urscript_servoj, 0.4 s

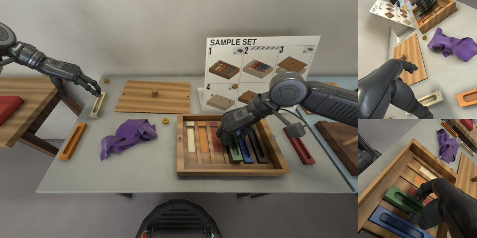R joints 99 62 -90 121 105 -69 -34, 383 -189 51, -4 -19 -98, -1 98 -19, 27, tips 15 26 124, 24 68 125, 6 68 125, -10 43 56, -22 41 51. L joints 81 56 -45 70 106 -99 -65, 533 368 125, 0 -1 -100, -14 99 -1, 96, tips 15 12 123, 23 -106 124, 6 -106 125, -10 -40 66, -21 -38 60. Torso joints 176. Base. Head 0 43. Camera 161 0 467, 60 0 -80, 0 -100 0
servoj([1.7338, 1.0837, -1.5693, 2.1097, 1.8408, -1.2014, -0.5893]) # right
rq_move(185) # right
set_thumb([0.015, 0.026, 0.124]) # right
set_index([0.024, 0.068, 0.125]) # right
set_middle([0.006, 0.068, 0.125]) # right
set_ring([-0.010, 0.043, 0.056]) # right
set_little([-0.022, 0.041, 0.051]) # right
servoj([1.4050, 0.9744, -0.7929, 1.2279, 1.8431, -1.7338, -1.1423]) # left
rq_move(0) # left
set_thumb([0.015, 0.012, 0.123]) # left
set_index([0.023, -0.106, 0.124]) # left
set_middle([0.006, -0.106, 0.125]) # left
set_ring([-0.010, -0.040, 0.066]) # left
set_little([-0.021, -0.038, 0.060]) # left
set_torso([0.176])
set_base([0.000, 0.000, 0.0000])
set_head([-0.0011, 0.7520])

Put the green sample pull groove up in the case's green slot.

servoj([1.7346, 1.0856, -1.5687, 2.1141, 1.8396, -1.1990, -0.5880]) # right
rq_move(223) # right
set_thumb([0.016, 0.038, 0.122]) # right
set_index([0.023, 0.063, 0.124]) # right
set_middle([0.006, 0.063, 0.123]) # right
set_little([-0.021, 0.041, 0.051]) # right
servoj([1.5488, 0.7397, -0.8590, 0.8070, 1.7155, -1.8111, -1.3951]) # left
set_middle([0.005, -0.106, 0.125]) # left
set_ring([-0.010, -0.040, 0.067]) # left
set_head([-0.0039, 0.7518])
